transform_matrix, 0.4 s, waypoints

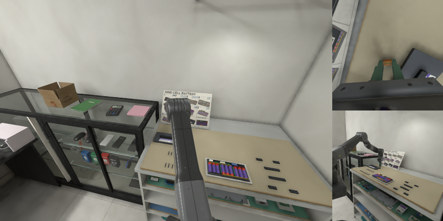R 721 272 883, 0 0 -100, -77 -64 1, 21. Base. Camera -83 36 1552, 80 33 -50, 38 -93 0
matrix: 0.637 -0.771 -0.005 0.721 -0.771 -0.637 -0.005 0.272 0.000 0.007 -1.000 0.883; gripper: 0.021
base: 0.000 0.000 0.000

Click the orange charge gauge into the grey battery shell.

matrix: 0.663 -0.749 0.000 0.716 -0.749 -0.663 -0.003 0.260 0.003 0.002 -1.000 0.905; gripper: 0.010
